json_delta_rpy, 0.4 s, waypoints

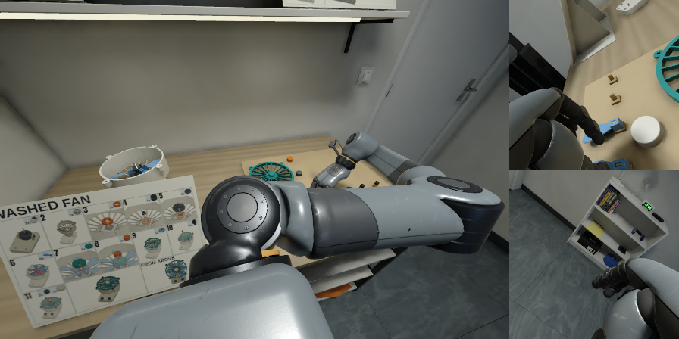R 436 -268 267, 0 0 -100, 100 1 0, 96, tips 17 -13 122, 29 106 123, 6 107 125, -18 107 121. L 405 443 74, -7 -2 -100, 94 33 -7, 10, tips 16 -28 123, 25 -65 125, 6 -44 75, -13 -41 66. Base. Head 76 40. Camera 71 83 551, 19 75 -64, 97 -24 0

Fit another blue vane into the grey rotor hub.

{"right": {"position": {"x": 0.0, "y": 0.2, "z": 0.0}, "thumb": {"thumb_x": -0.1, "thumb_y": 0.1, "thumb_z": 0.0}, "index": {"index_x": 0.0, "index_y": -0.1, "index_z": 0.0}, "ring": {"ring_x": 0.0, "ring_y": -0.1, "ring_z": 0.0}}, "left": {"position": {"x": -0.7, "y": 2.1, "z": -38.7}, "rotation": {"roll": -0.4, "pitch": 0.1, "yaw": 0.8}, "thumb": {"thumb_x": 0.1, "thumb_y": 0.0, "thumb_z": 0.0}, "index": {"index_x": -0.2, "index_y": -0.1, "index_z": 0.0}, "middle": {"middle_x": 0.0, "middle_y": 0.0, "middle_z": 0.1}, "ring": {"ring_x": 0.0, "ring_y": 0.0, "ring_z": 0.1}}}
